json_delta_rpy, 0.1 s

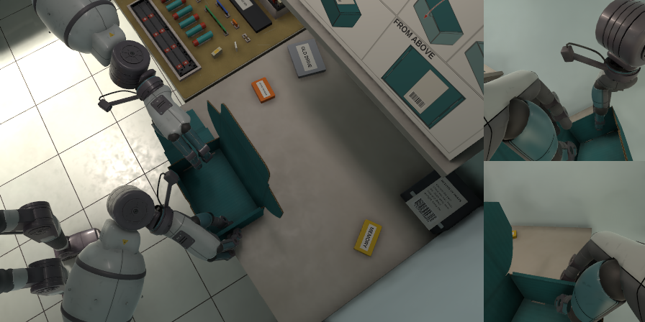R 721 -234 41, 58 13 -81, 21 -98 -1, 3, tips 23 49 151, 29 72 153, 6 73 153. L 702 -65 129, 21 -56 -80, -33 73 -60, 20, tips 22 -37 153, 30 -78 154, 5 -78 154. Base. Camera 753 -397 934, 6 33 -94, 94 -34 -6

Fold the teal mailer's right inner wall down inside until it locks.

{"right": {"grip": 0.00}, "left": {"position": {"x": 5.1, "y": -6.5, "z": -2.1}, "rotation": {"roll": 1.7, "pitch": -2.3, "yaw": -2.0}}}
